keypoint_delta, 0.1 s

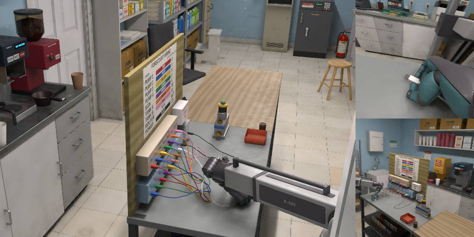R 304 1032 1533, 21 88 42, 87 2 -49, 1, tips 18 33 104, 19 60 104, 6 36 87, -9 31 79, -18 32 71. Base. Camera 1028, 1 40 92, 100 -2 0

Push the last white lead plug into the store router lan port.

R500502500504501498496500503t500504498i501497499m500500499r500499498l501500500 B500500500
